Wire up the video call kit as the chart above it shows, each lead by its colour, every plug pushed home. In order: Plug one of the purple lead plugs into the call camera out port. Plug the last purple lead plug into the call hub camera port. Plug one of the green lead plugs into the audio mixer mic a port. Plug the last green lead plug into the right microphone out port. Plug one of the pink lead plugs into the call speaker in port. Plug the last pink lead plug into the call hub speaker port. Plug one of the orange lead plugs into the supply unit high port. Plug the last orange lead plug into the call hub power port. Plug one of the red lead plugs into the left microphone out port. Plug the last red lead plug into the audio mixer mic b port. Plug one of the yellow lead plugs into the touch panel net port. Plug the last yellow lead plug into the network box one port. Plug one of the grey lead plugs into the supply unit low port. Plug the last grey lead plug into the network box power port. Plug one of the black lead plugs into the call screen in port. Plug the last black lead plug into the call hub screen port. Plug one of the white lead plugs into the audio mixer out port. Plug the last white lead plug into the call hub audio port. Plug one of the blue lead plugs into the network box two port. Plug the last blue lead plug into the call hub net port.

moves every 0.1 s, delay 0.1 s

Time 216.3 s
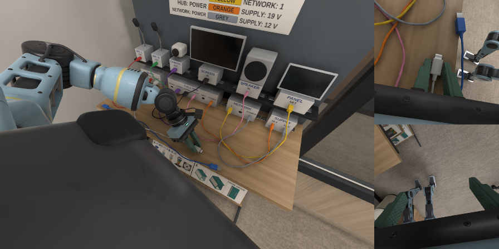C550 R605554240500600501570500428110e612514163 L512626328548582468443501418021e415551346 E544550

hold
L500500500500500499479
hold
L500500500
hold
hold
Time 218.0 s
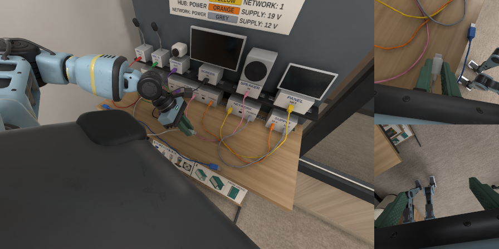C550 R605554240500600501570500428110e612514163 L505610340556582486474501403017e400546339 E544550

L485486523500481500500
L485487523500481500500
L485488524500481500500
L485488523500481500500
L485489523501480500500
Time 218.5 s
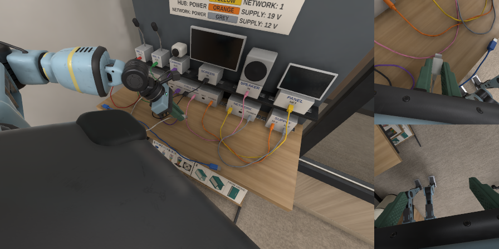C550 R605554240500600501570500428110e612514163 L497603353558581506510501400017e392544332 E544550

L485490523501481500500
L485491523500481500500
L485493523500481501500
L485496523500481501500
L485499523500481500500
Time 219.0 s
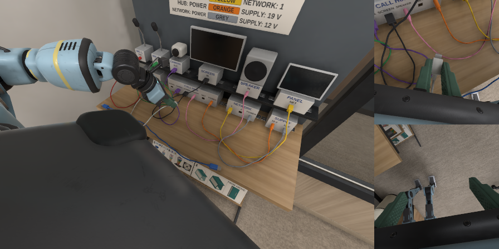C550 R605554240500600501570500428110e612514163 L489599365551582526544501410017e388543329 E544550

L485502523501481500500
L485506523501481500500
L485511524500480500500
L485516526500480500500
L486521530500481500500
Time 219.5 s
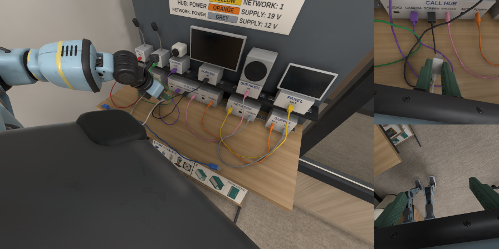C550 R605554240500600501570500428110e612514164 L480604380538581544575501434017e389543329 E544550

L487524535500483501500
L491524542501488501500
L496523548501493500500
L501522548e524503520
L503520544e526502519
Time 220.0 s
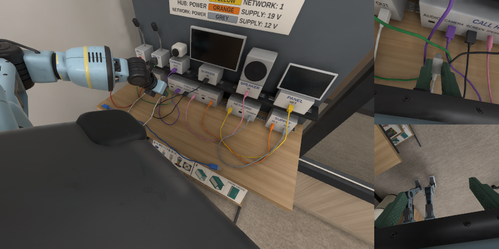C550 R605554240501600501570500428110e612514164 L478617401530582550585501447017e399546338 E544550

L504514533
L502511519
L501505508
hold
hold
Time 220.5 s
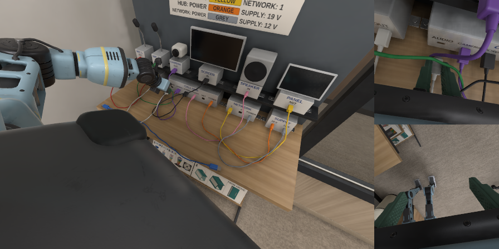C550 R605554240500600501570500428110e612514164 L479621411530581550585502447017e406547342 E544550

L502498504500500499500
L504496508
L505497509500500499500
L505499507
L505500507
L505500508
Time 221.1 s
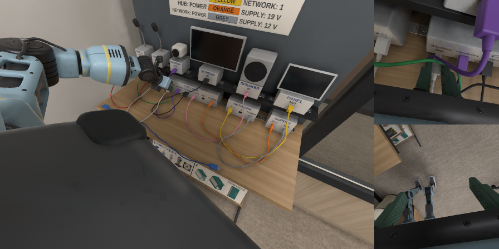C550 R605554240500600501570500428110e612514164 L481620415531581550585500447017e408547343 E544550

hold
hold
L501500502
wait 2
L503500505501500499500
L505500508502500499500
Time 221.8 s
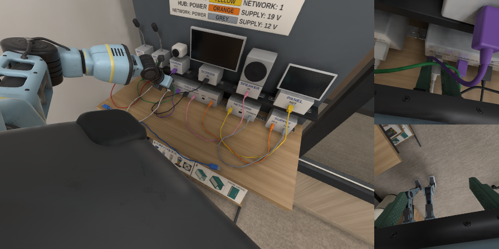C550 R605554240500600501570500428110e612514164 L482620416531581550585500447017e410548344 E544550

L507500511502500498500
L508500512503500498500
L506500510
hold
hold
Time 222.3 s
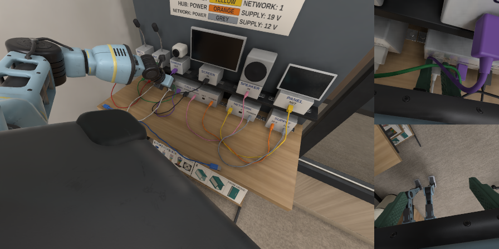C549 R605554240501600501570500428110e612514164 L483620418531580551585500447017e411548345 E544550

L502500503501500499500
L499500498500500500500
L499500497
hold
L500500498499500500500
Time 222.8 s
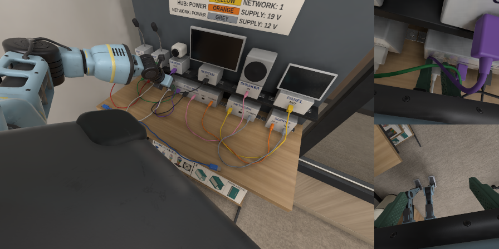C550 R605554240500600501570500428110e612514163 L483620417531580551585501447017e410548344 E544550

hold
hold
L499500497500500500510
L499500497500500500507
hold
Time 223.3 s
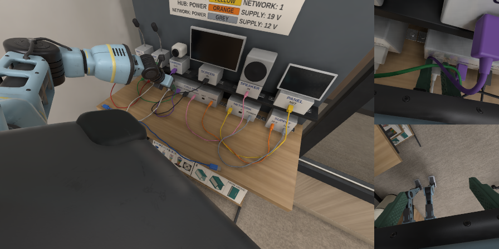C550 R605554240500600501570500428110e612514163 L483620417531580551585500447023e410548344 E544550

hold
L500499500
L497495494
L495489486
L494483472
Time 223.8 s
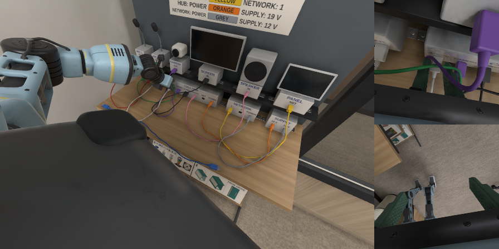C550 R605554240500600501570500428110e612514163 L481619415531581550585500447024e407547342 E544550

L495479459
L496479452
L499478452500501500500
L505473456499504500500
L510467461499508500500
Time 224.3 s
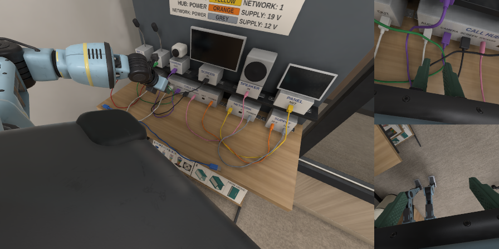C550 R605554240500600501570500428110e612514164 L480607393532580550584500446024e394544334 E544550

L515465463499512501500
L519468464499515501500
L523481463499517500500
L524495462499518500500
L525508462500519500500
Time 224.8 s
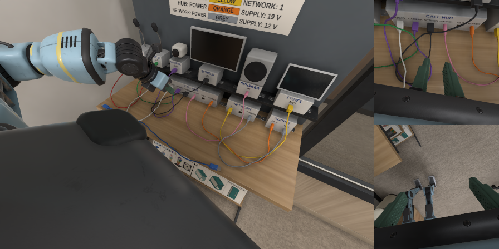C550 R605554240500600501570500428110e612514164 L489593372542581540569500427024e391543332 E544550

L525515462500519500500
L524520461499519500500
L524521461499518500500
L524520461499518500500
L524519462499519500500e518503514
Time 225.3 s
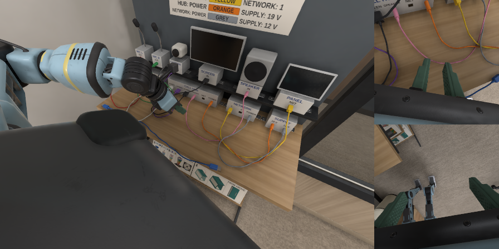C550 R605554240500600501570500428110e612514164 L501602351553581524540500408024e397545337 E544550

L524516462500519500500e521501516
L525513462500518499500
L524511462500518500500
L524508461499518500500
L524507461499518500500
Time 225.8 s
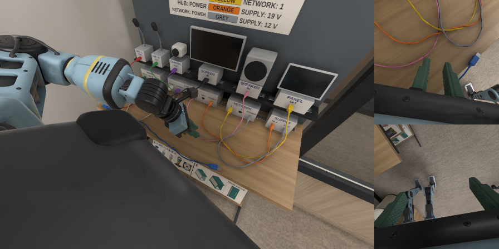C550 R605554240501600501570500428110e612514164 L514609330558581504506500400024e411546345 E544550

L524507462500518500500
L523510463500518500500
L521513467500516500500e537506511
L514515478499511500500e526505507
L507514490499505500500e514505503
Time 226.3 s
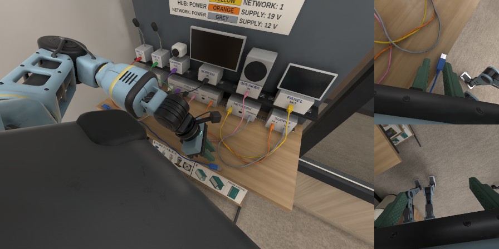C550 R605554240500600501570500428110e612514164 L526616311556582485474500403024e429550351 E544550

L501509496500502500500
hold
hold
hold
L499508501500503500495
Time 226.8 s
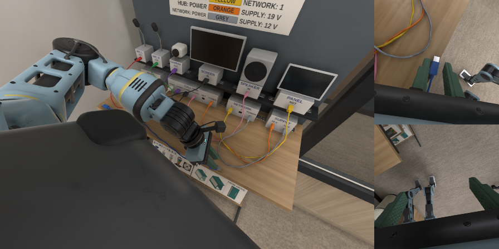C550 R605554240500600501570500428110e612514164 L527618310555582484472500404024e430551351 E544550

L498515501501505499500
L499517501
L500514500500501500500
L500511500
L500507500
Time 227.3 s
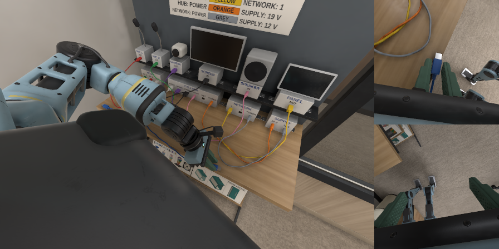C550 R605554240500600501570500428110e612514164 L526625310555582482468501405019e431554351 E544550

hold
L500501500
L500500500500500500481
hold
hold
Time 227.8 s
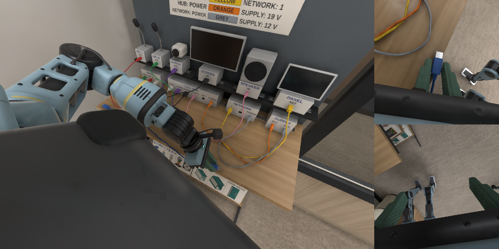C550 R605554240500600501570500428110e612514164 L526626310555582482468500405016e431555351 E544550

hold
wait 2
L500490501
L500479503500498500500
L502474509500491500500
L503474515500484500500
